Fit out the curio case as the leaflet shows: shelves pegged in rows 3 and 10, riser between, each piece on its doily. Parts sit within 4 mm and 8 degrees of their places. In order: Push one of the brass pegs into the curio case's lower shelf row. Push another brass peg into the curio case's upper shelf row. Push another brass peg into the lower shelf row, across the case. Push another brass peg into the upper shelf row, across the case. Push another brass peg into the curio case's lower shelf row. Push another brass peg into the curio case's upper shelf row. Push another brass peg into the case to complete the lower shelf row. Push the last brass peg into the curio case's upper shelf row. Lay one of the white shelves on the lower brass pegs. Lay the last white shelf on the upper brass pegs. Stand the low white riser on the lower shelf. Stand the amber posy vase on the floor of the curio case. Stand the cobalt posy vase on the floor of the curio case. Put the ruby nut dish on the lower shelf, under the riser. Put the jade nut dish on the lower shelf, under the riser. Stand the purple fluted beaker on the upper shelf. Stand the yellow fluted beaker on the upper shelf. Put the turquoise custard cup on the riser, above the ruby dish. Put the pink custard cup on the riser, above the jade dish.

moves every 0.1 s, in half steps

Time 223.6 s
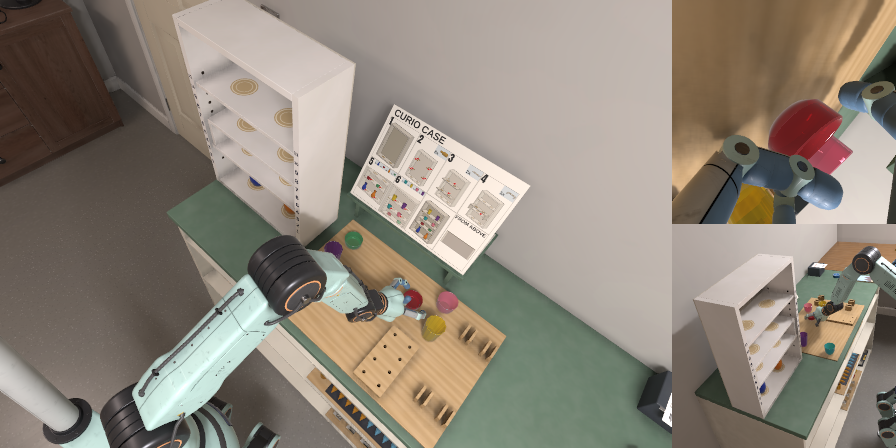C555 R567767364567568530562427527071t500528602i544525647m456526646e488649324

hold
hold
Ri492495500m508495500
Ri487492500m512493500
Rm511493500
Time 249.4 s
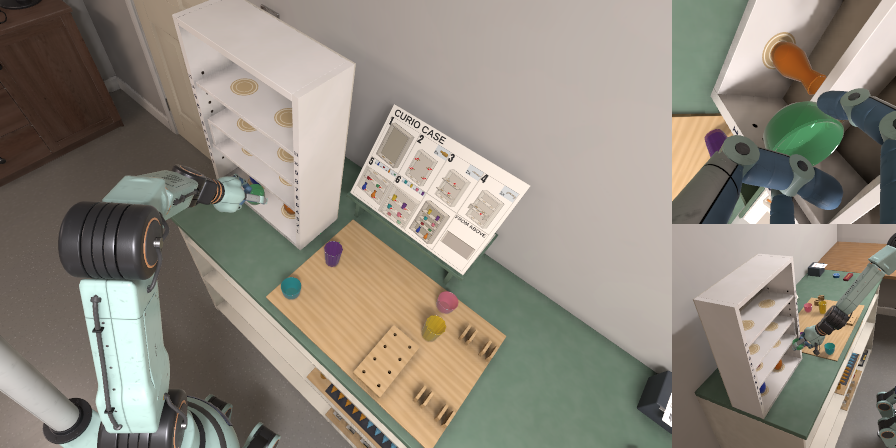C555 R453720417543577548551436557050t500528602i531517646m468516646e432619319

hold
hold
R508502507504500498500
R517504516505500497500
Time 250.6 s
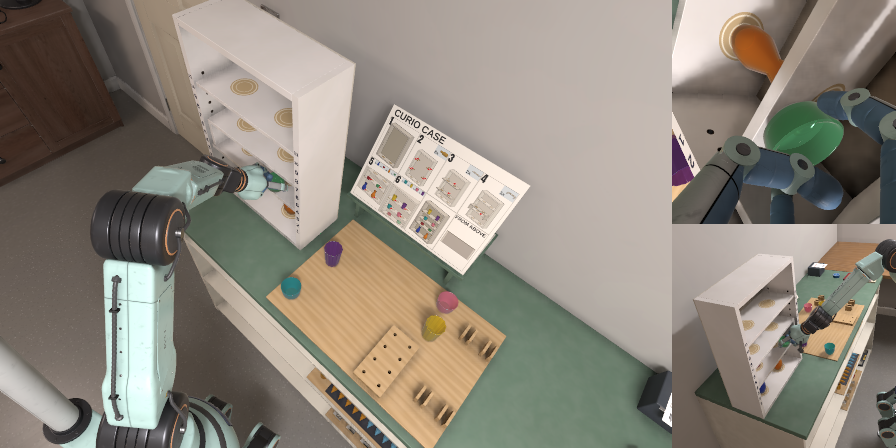C555 R466722431545573551549432554050t500528602i531517646m468516646e435625329

R503508505
R501508502
R500506500
hold
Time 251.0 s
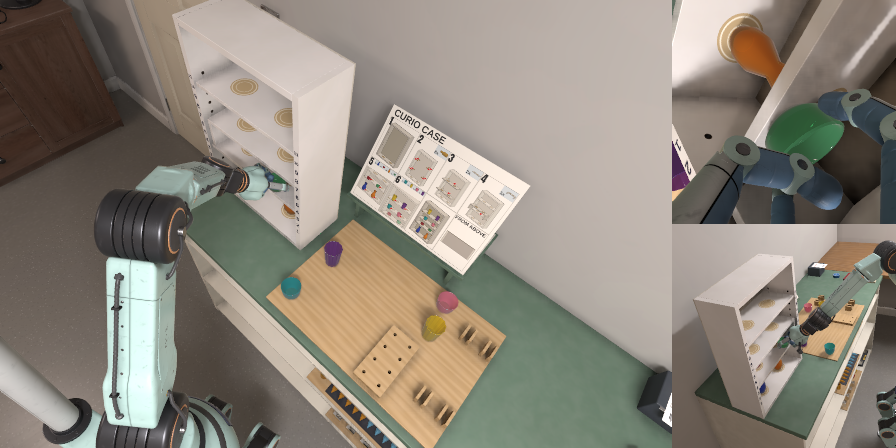C555 R466724432545573551549432554051t500528603i531518646m468517646e436626330

hold
hold
Ri513508500m487508500
Ri515508501m486508501
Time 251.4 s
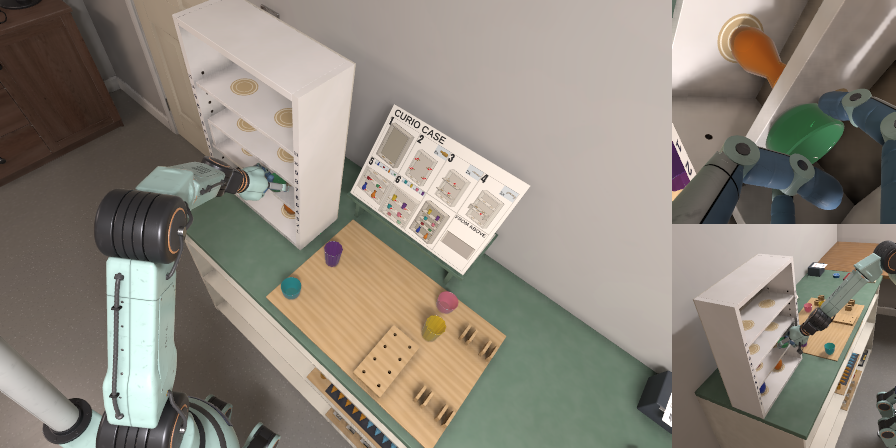C555 R466724432545573551549432554051t500528602i531518646m468517646e436626330

Ri516509501m484509501
Ri509505500m492505500
Ri501501499m499501499
Ri498499500m503499500
Ri497498500m503499500
Ri498499500
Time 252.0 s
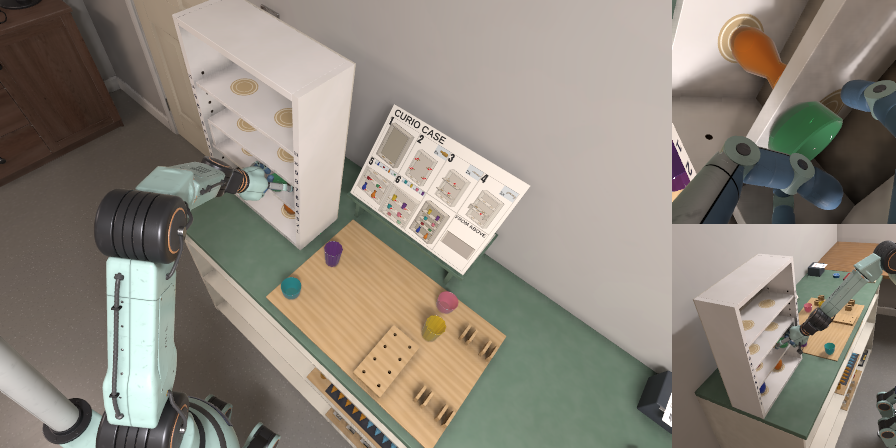C555 R466724432545573551549432554072t500528602i545526647m455526647e436626330

hold
hold
R489498488501500497500
R481494476504500495500
R477496472511500490500
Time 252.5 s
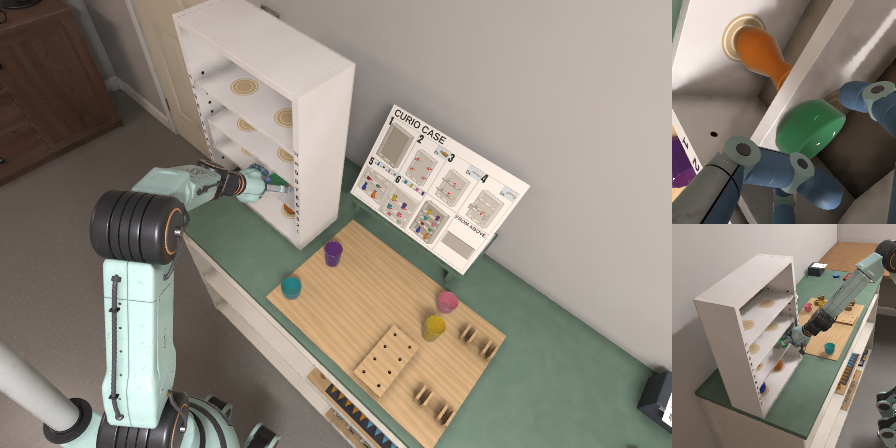C555 R464723429547571552548430553071t500528603i544525647m455526647e435625328

R478502475516500483500
R481506480518500482500
R486506487517500485500
R492504493511500490500
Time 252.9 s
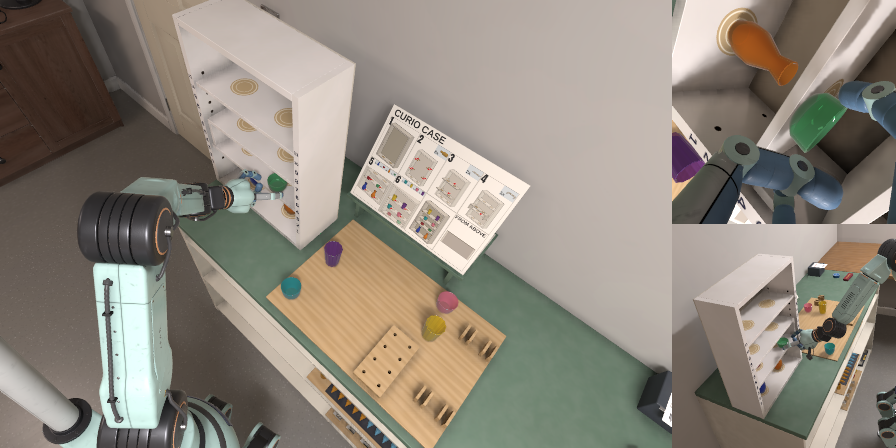C555 R461723425554558560539419544071t500528602i544525647m456526647e432624327

R497500499504500495500
R500500500
hold
Ri492495500m509495500
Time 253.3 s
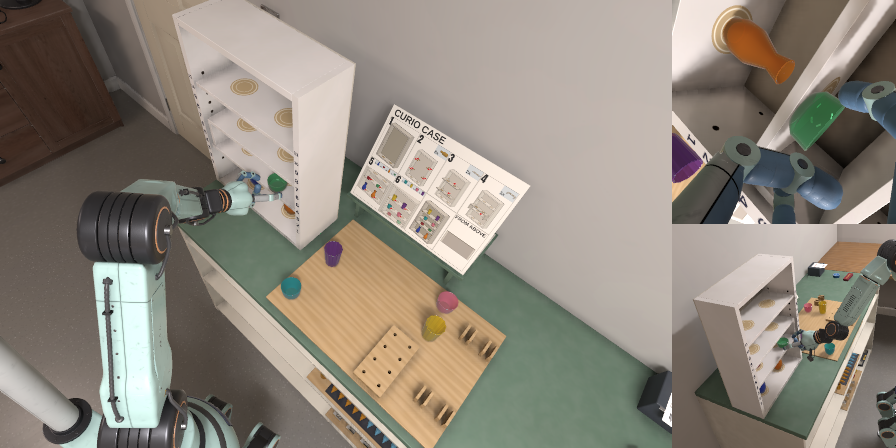C555 R460723425555556562537417542071t500528602i544525647m456526647e431624327

Ri490494502m510494502
Ri490494501m510494501
Ri490494501m510494501
Ri489494500m511494500
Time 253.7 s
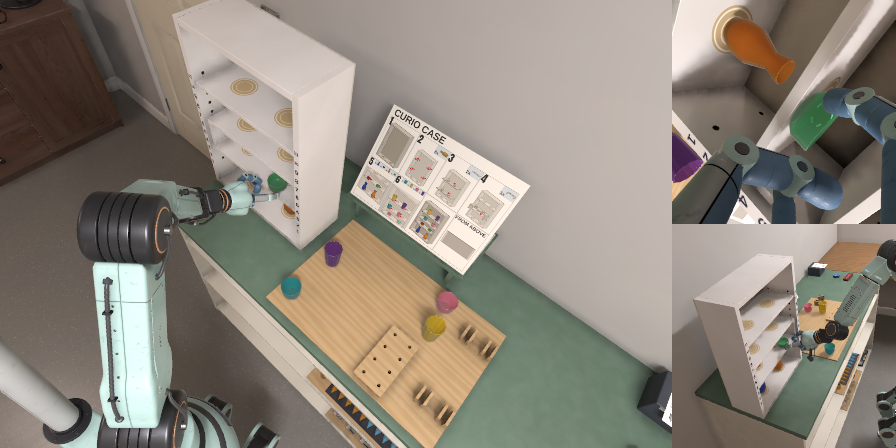C555 R460723425555556562537417542053t500528602i533519648m467519648e431624327

Ri489494499m511494499
Ri489494499m511494499
hold
Rm505497499
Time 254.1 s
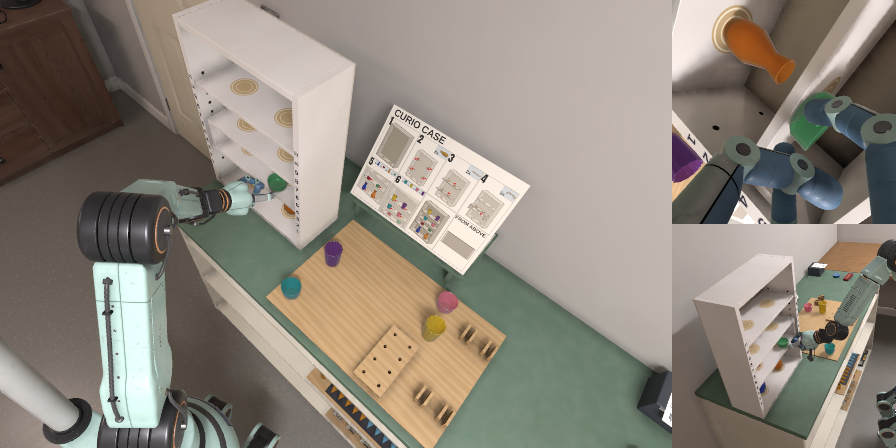C555 R460723425555556562537417542034t500528602i520512647m480512647e431624327

hold
hold
R507500510
R516500519
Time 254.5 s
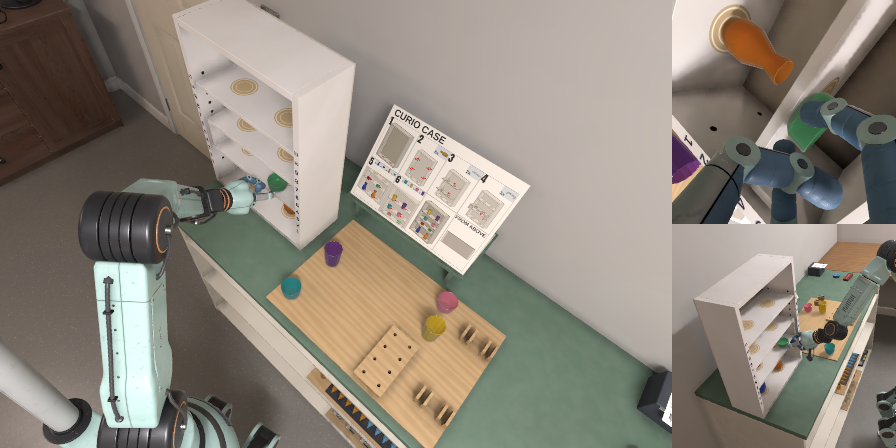C555 R461723426555556562537417542031t500528603i519511647m482511647e432625328

R522500525
R524500526
R525500528
R526500529
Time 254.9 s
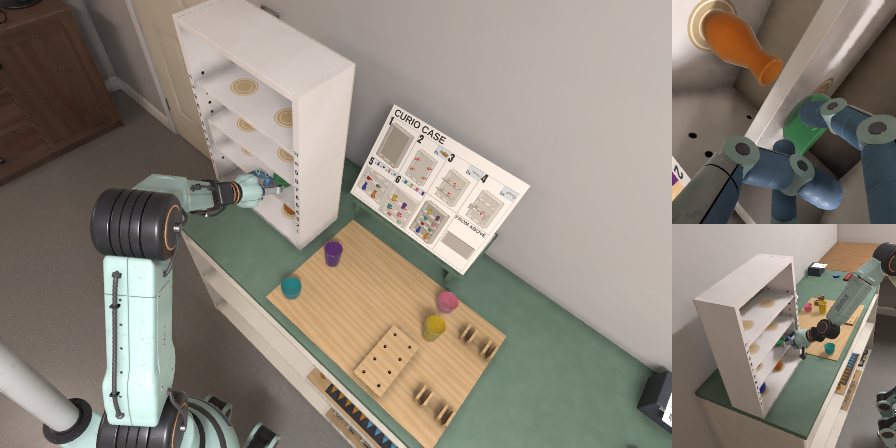C555 R467724432555556561537417542031t500528602i519511647m482510647e434627331

R523500528
R521500523503500501500
R516498519
R511498512500500500500
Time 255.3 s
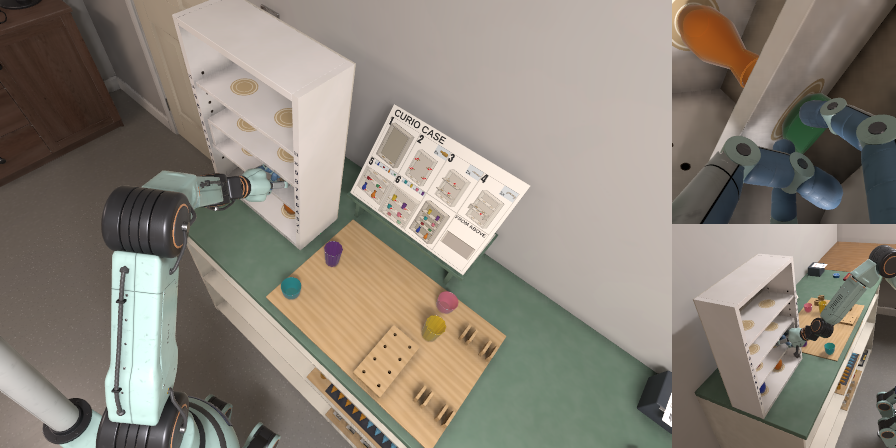C555 R471723437555556562538417541031t500528603i519511647m482510647e435629334

R505500506
hold
hold
hold
R485498483
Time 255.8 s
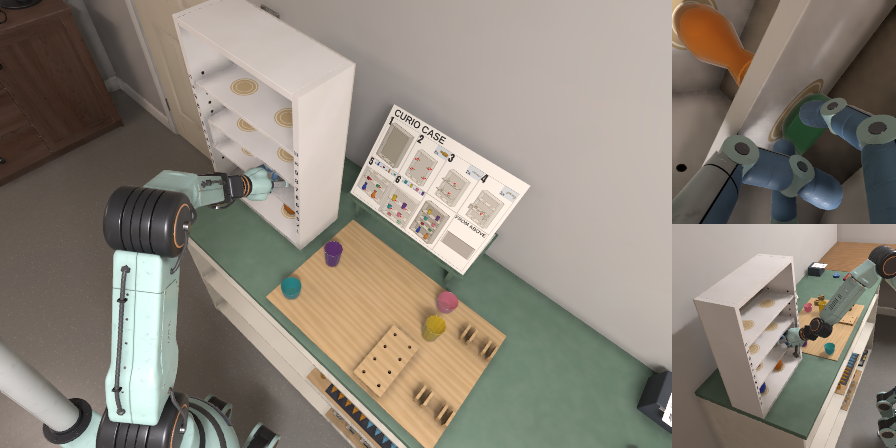C555 R471724438555556562537417542031t500528602i519511647m482510647e436630334

R470496464
R459494447500502500500
R457496430500504500500
R473504415499510498500
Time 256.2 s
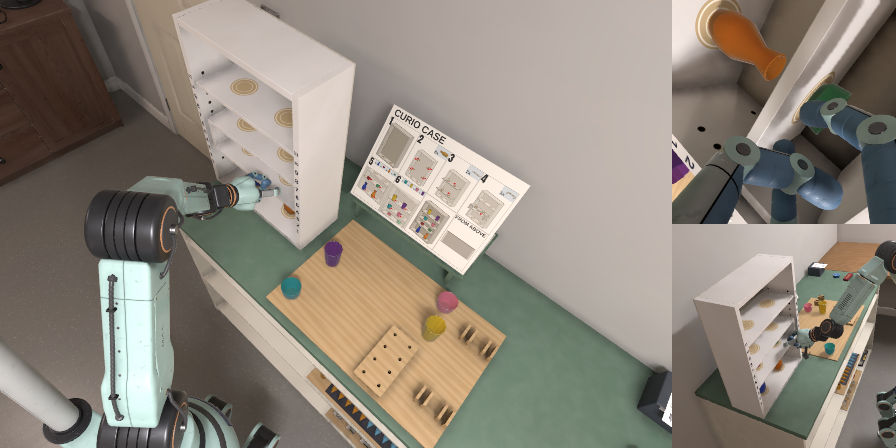C555 R465723428556556561538417541031t500528602i519511647m482510647e432625328

R498516407501514497500
R525528404501520497500
R549534406500524496500
R569538415500524496500
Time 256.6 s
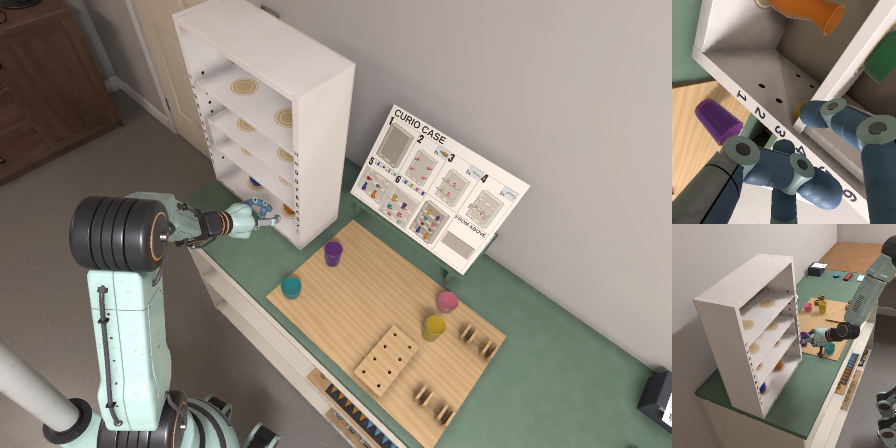C555 R468727405565554554541416535031t500528603i519511647m482510647e432622323

R583540424503524496500
R589542437503524496500
R586546454503520496500
R573552472503514496500
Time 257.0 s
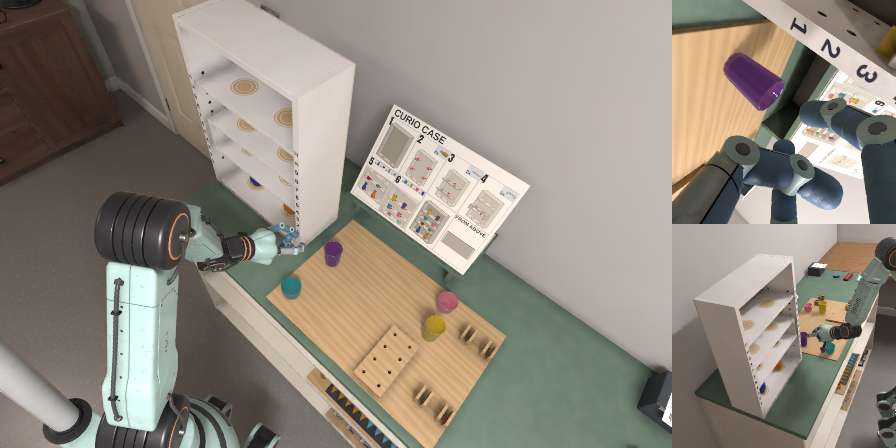C555 R487737391574551544544414526031t500528602i519511647m482510647e439625328

R558558486502510499500
R538556499
R520548503
R508528503
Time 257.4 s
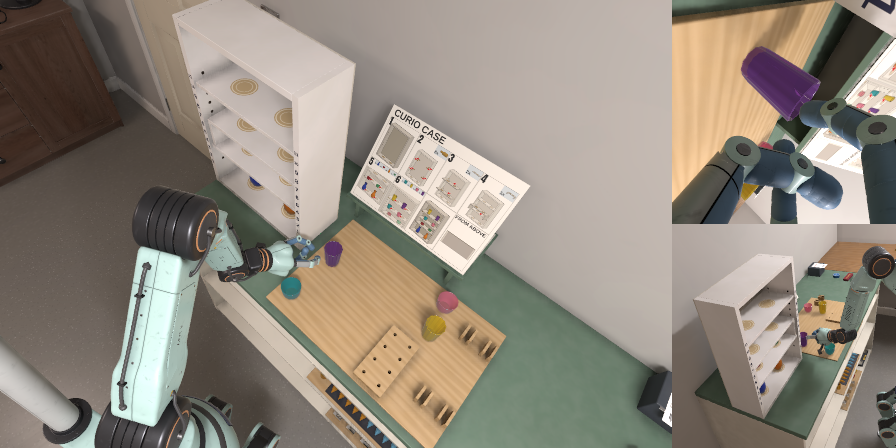C555 R496748390576550541545414523031t500528603i519511647m482510647e445634337

R503510501
hold
hold
hold
hold
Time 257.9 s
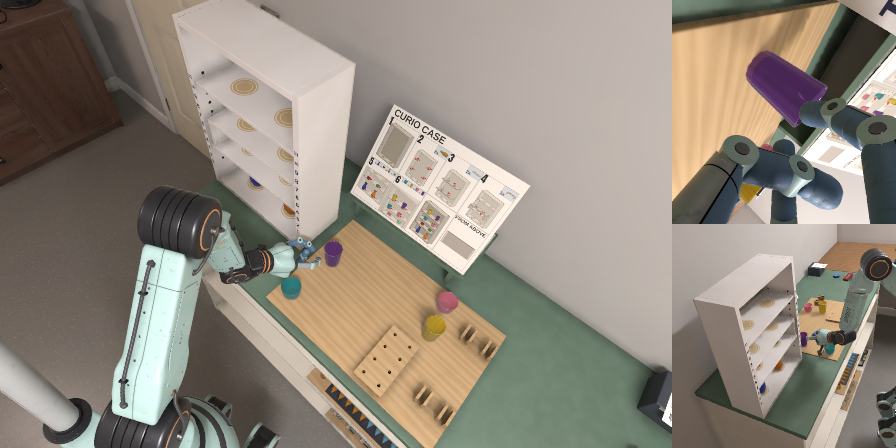C555 R496750390576550541544414523031t500528602i519511647m482510647e445635338

Ri509505500m491506500
Ri510506500m490506501
Ri510506500m489506501
Ri511507500m488507500
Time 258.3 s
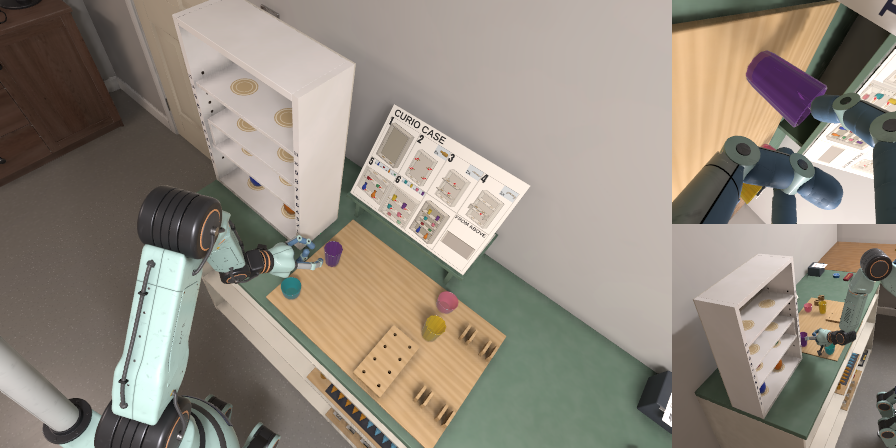C555 R496750390576550541544414523045t500528602i527516647m473516647e445635338

Ri512507500m489506500
Ri512507500m489507500
Ri510505499m491505499
hold
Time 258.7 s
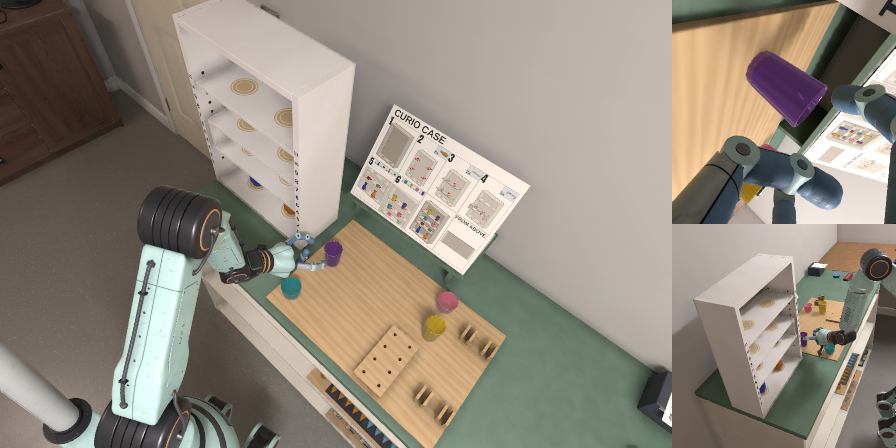C555 R496750390576550541544414523065t500528603i541524647m460523647e445635338

hold
Ri501501500m498501500
hold
hold
R513508507499500498500
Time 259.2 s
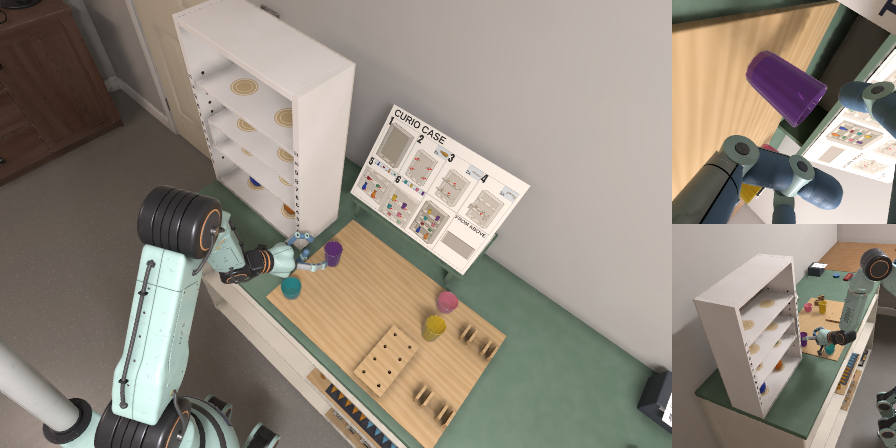C555 R497750391576550541544413524070t500528602i544525646m456525647e445635338

R525518514
R531528518
R534532519
R533532517
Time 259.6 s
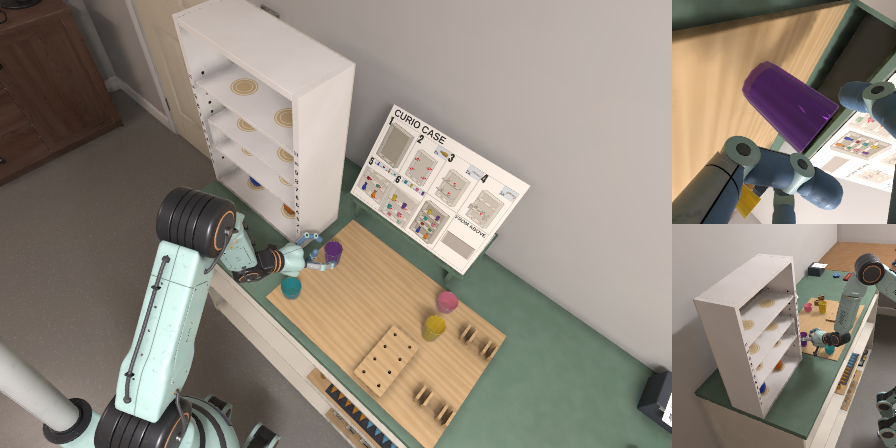C555 R504756394577550541544413524070t500528602i544526646m456525647e449641342

R531530516
R524522512
R515516508
R508508503
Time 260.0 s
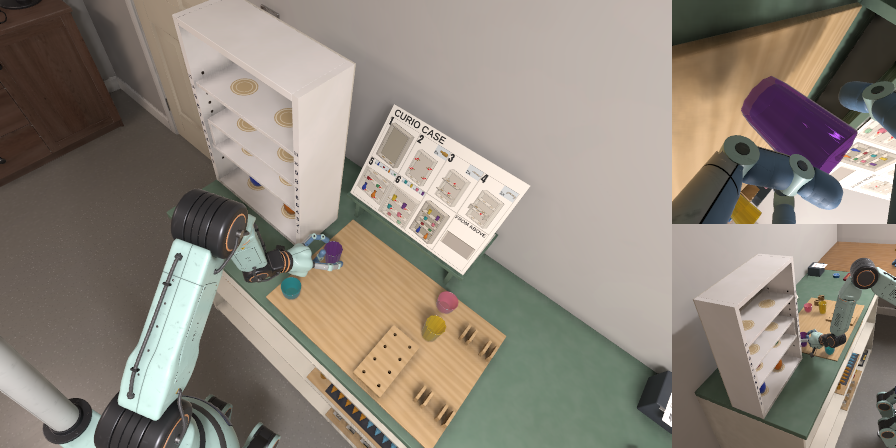C555 R508761397577550541544413524070t500528602i544526646m456525647e453646346

R503502501
hold
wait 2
Ri492495500m509495500
Ri488493500m512493500
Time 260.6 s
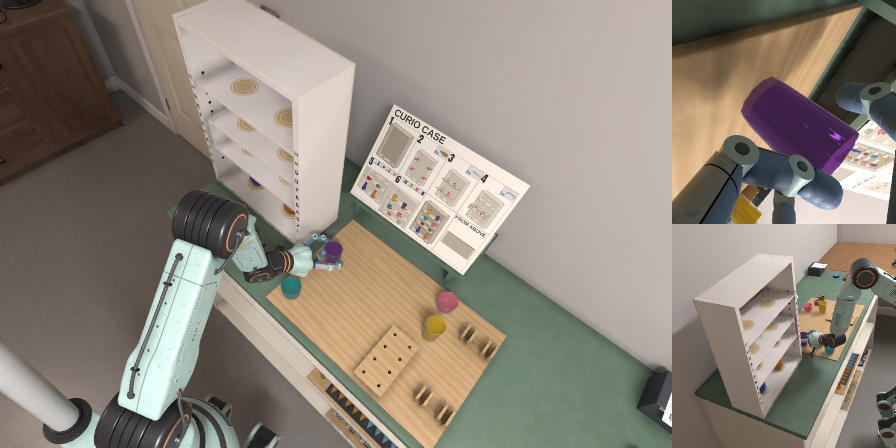C555 R508761397576550541544413524064t500528602i540523647m461523647e453646346

Ri488493500m512493500
Ri490494500m509495500
hold
Ri494497500m506497500
R500502500i492496499m508496499
Ri489495498m511494498
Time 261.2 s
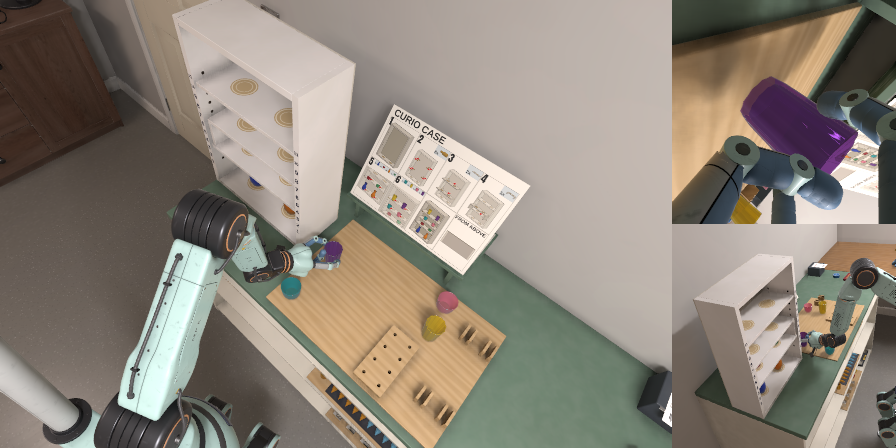C555 R508760397577550541544413524049t500528602i530517647m470517648e453646346

Ri487494497m513493496
Ri485494496m515493495
Ri484494495m516494495
hold
R500500500
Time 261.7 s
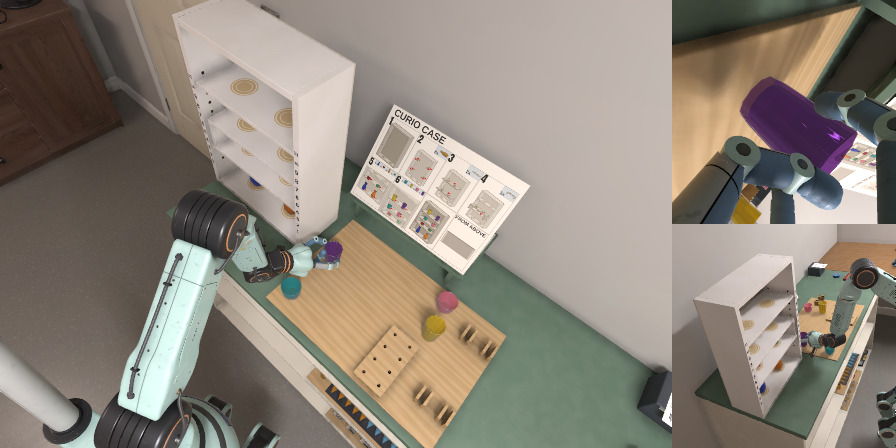C555 R508760397577550541544413524048t500528602i530516647m470515647e453646346

R500490500
R500476500
R497454499
R495436498
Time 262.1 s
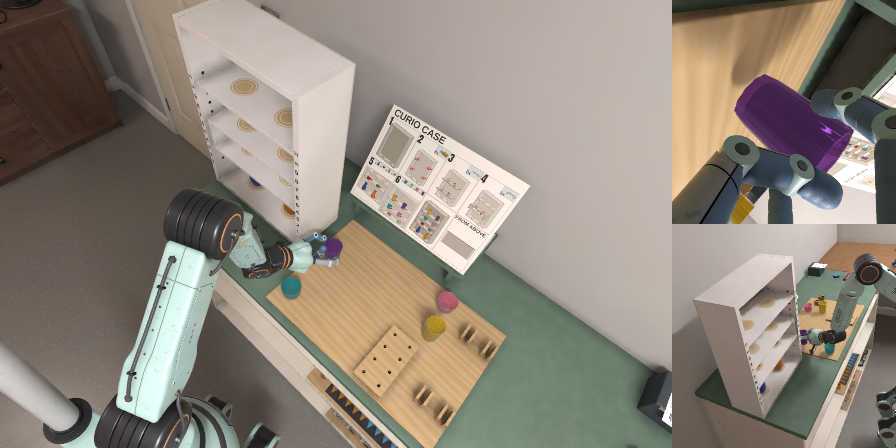C555 R508755397576550541544413524046t500528602i530513647m470513647e452642342

R484420495501500497500
R469410491501498493500
R450404490500496491500
R436400488499494489500
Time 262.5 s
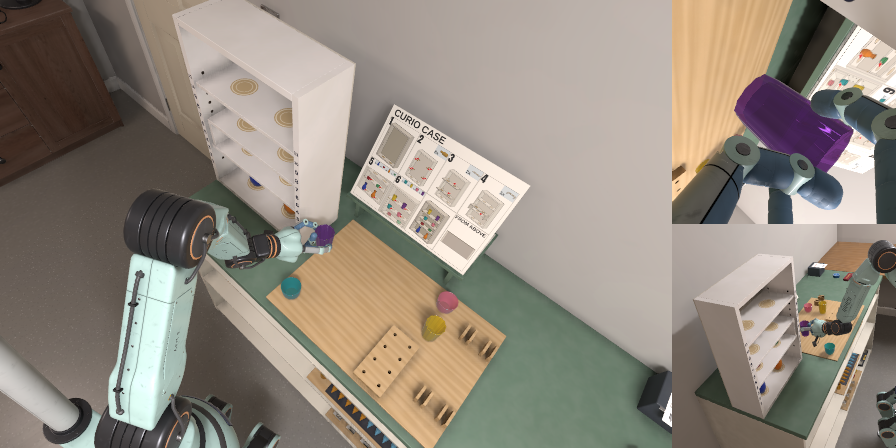C555 R500733395578546543539411525046t500528602i530513647m470512647e445629331

R428400492500492491500
R429398498501492493500
R435394509500490496500
R438392518499488498500
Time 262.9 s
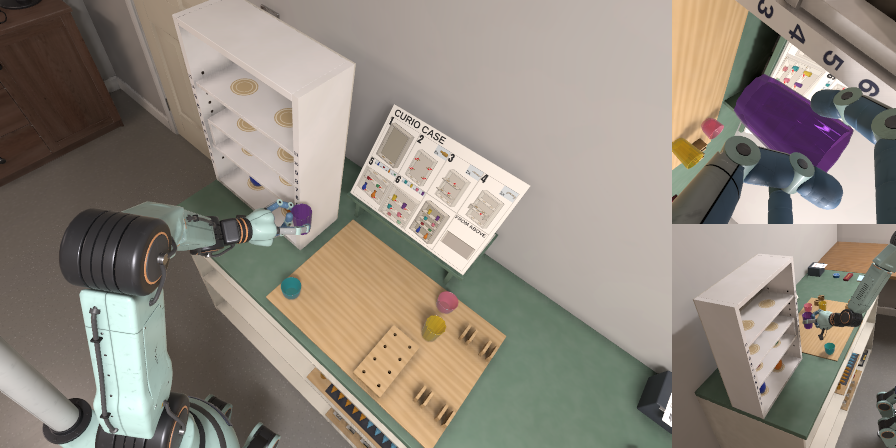C555 R485710395576542549533410527046t500528603i530513647m470512647e436617313

R441390525498488501500
R443390529499486503500
R445390533499484507500
R441388534499484507500
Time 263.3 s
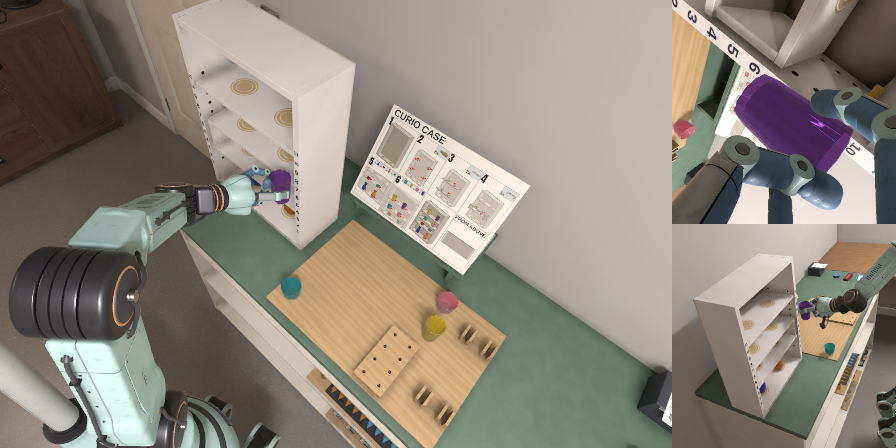C555 R472686402569546556533411532046t500528602i530513647m470512647e433610296

R439394531499484507500
R439396531499484507500
R441402530500486504500
R447414533500488504500
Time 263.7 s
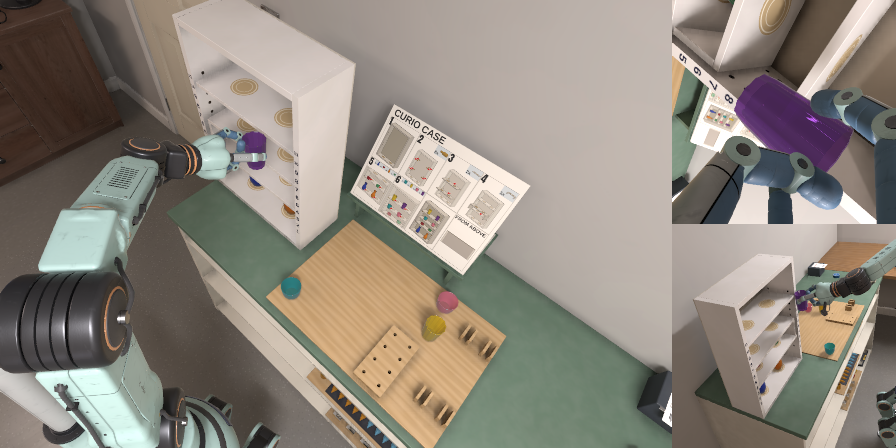C555 R458664409561549562533413536046t500528602i530513647m470512647e433609287

R469440545500492504500
R491464558501496502500
R518486571
R541500576502498499500
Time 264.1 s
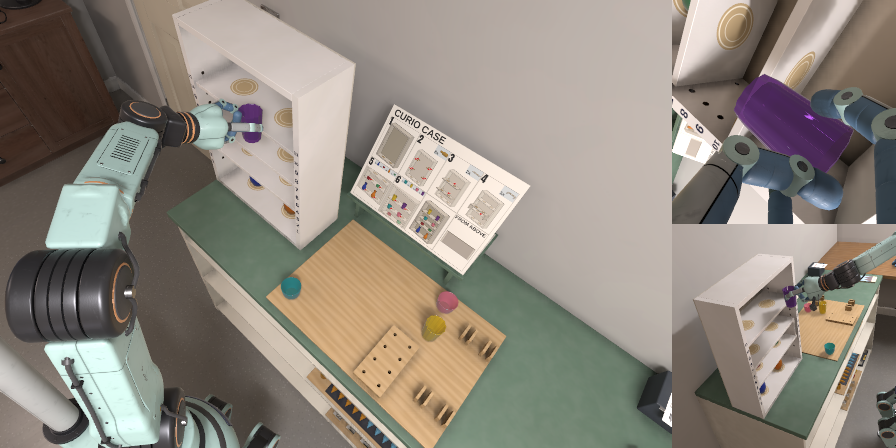C555 R458658422558550564534414537046t500528602i530513647m470512647e432610295

R556504575
R562502569
R558500560
R550500553
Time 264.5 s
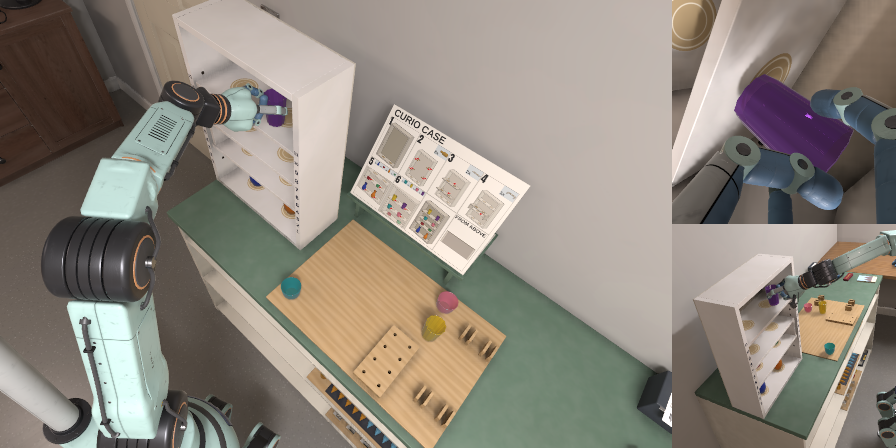C555 R470658437558550564534414537046t500528602i530513647m470512647e433615309

R538502539
R528502528
R514498515
hold
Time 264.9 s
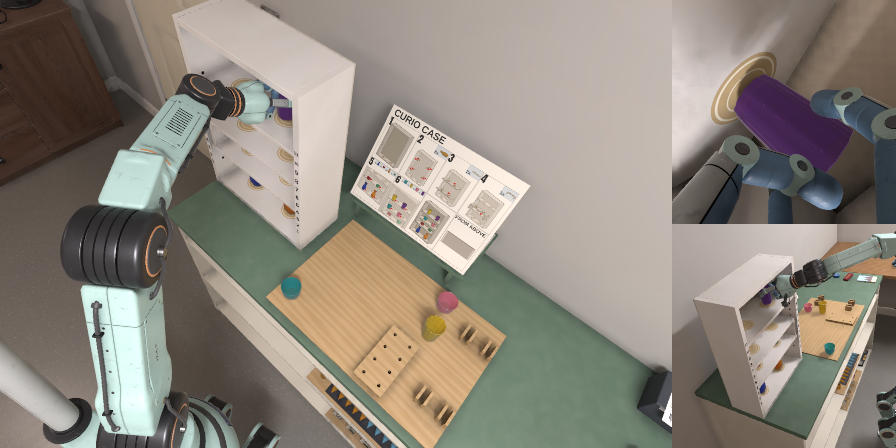C555 R475658443558550564533413537046t500528602i530513647m470512647e435618316

hold
hold
R504506500503500496500
R507512501504500494500
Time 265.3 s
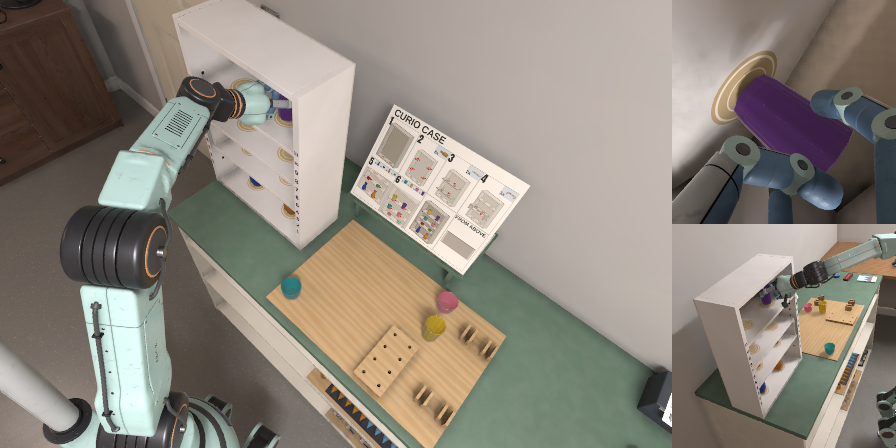C555 R476659442559549565532413536046t500528602i530513647m470512647e435618315

R503514501
R500512500
R500506500
hold
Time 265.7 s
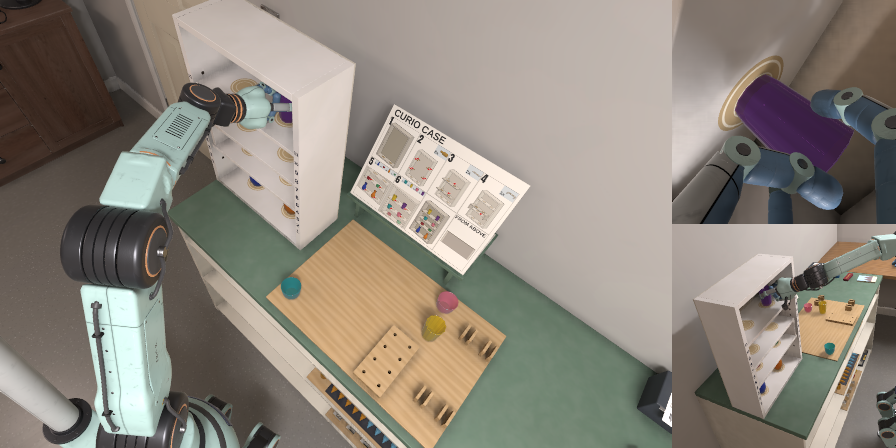C555 R476661442559547565531412535046t500528603i530513647m470512647e435618316

hold
Ri513507501m487507501
Ri514508501m486508501
Ri515508501m485508501
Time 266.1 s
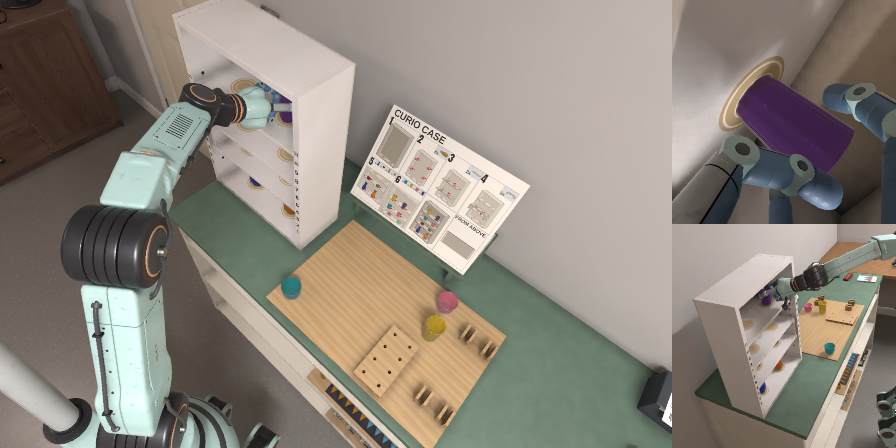C555 R476661443559547565531412536061t500528602i540519648m460518648e435618316

Ri512508499m489508499
Ri504505499m496505499
Ri500503499m500503499
Ri497501499m502501499
hold
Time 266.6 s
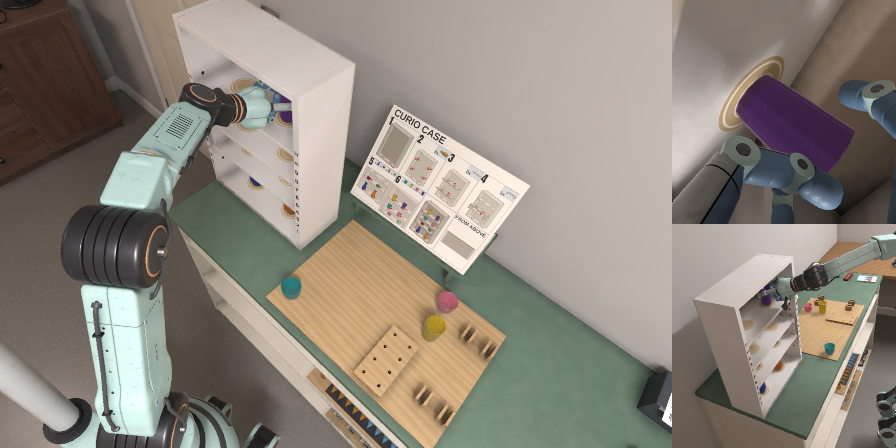C555 R476661443559547565531412536070t500528602i544525646m456524647e435618316

Rm501501500
hold
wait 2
R488498486
R474496471
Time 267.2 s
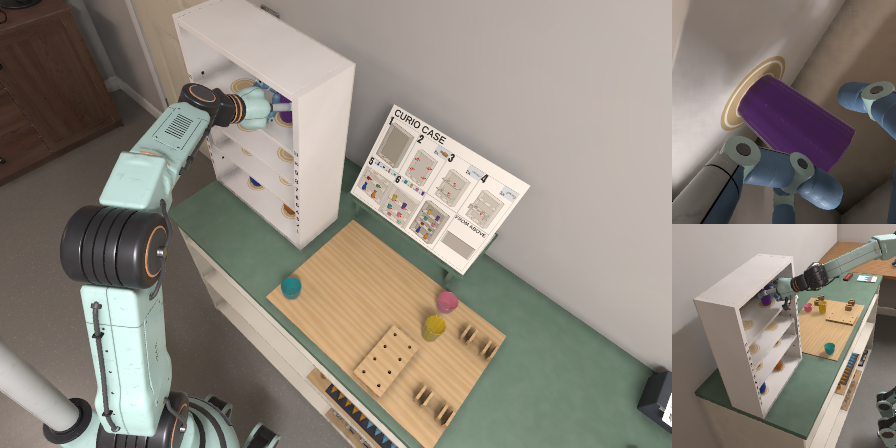C555 R475661442559547565531412536070t500528603i544525646m456525647e434617314

R458494452
R447494440
R447496431500502500500
R452502423500506500500
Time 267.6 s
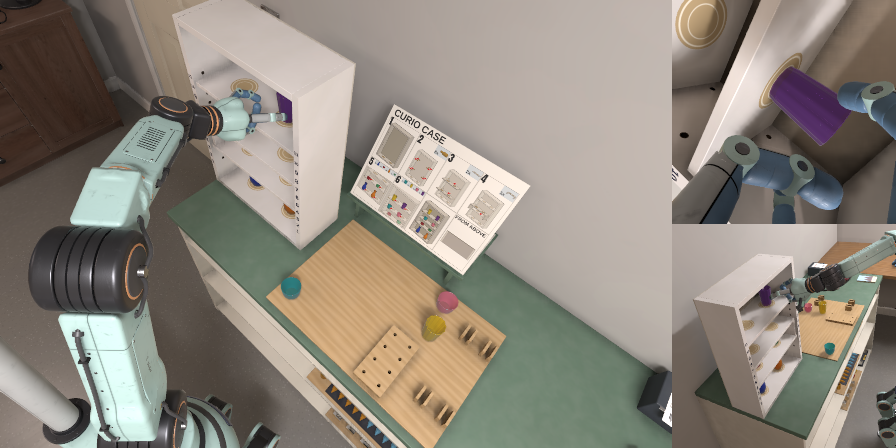C555 R465660429560546566531411535070t500528602i544525646m456525647e432612303

R478518421497510499500
R509536421497516499500
R540550424497522499500
R560560424497526499500
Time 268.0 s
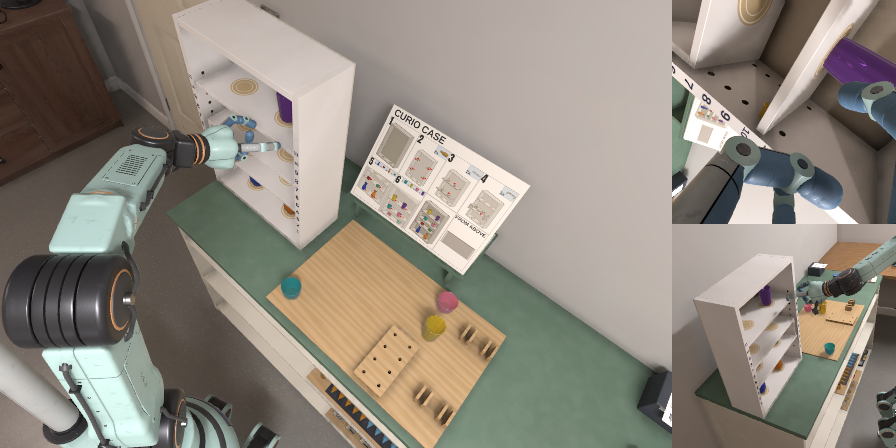C555 R466666412567546558533411532070t500528602i544525646m456525647e433610293

R572566425499528498500
R574566429499528498500
R576566430498528496500
R579566431498528496500
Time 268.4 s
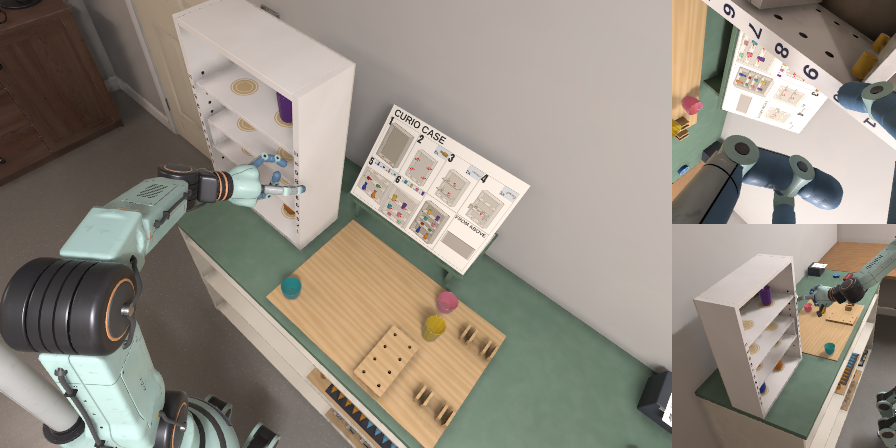C555 R483681395578545544537411525070t500528602i544525646m456525647e434610292

R579564435499526498500
R581566434499526498500
R582566436499524498500
R584566439499524498500
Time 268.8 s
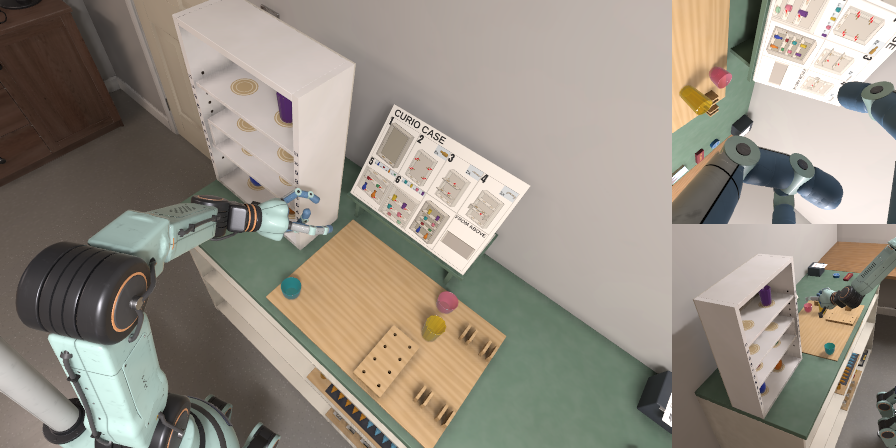C555 R500695380585544528540410518070t500528602i544525646m456525647e435611297

R585564441500524500500
R587566442500524500500
R588564444501522497500
R589564446501522497500
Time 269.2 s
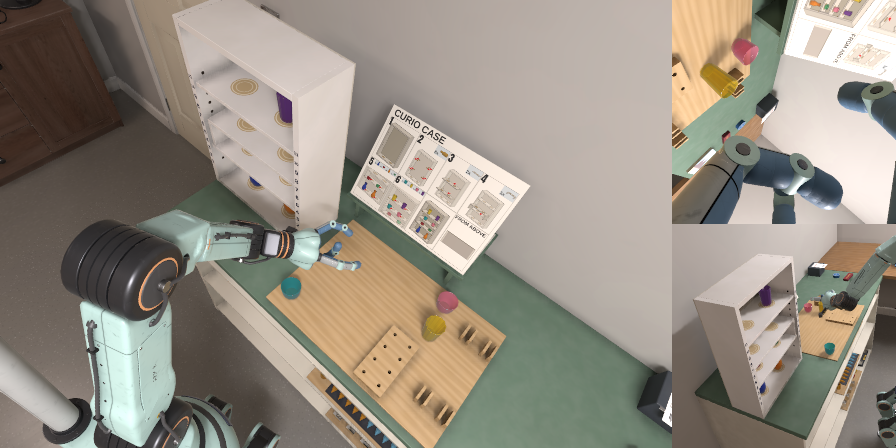C555 R519709367589543514542410510070t500528603i544525646m456525647e442615307

R592564447502522499500
R593564448503522501500
R594564450503520501500
R594564452502520499500
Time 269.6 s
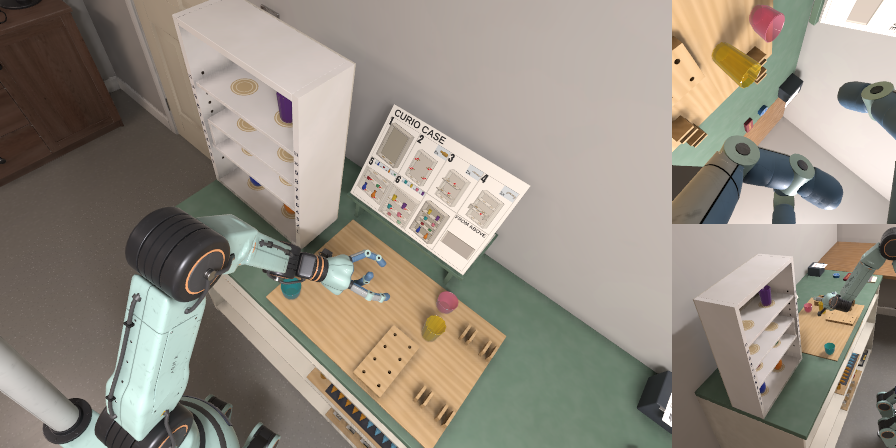C555 R539723355590543500543410502070t500528602i544525646m456525647e455623317

R595566456503520501500
R587566463503516501500
R570568471503512501500
R556570478500508500500
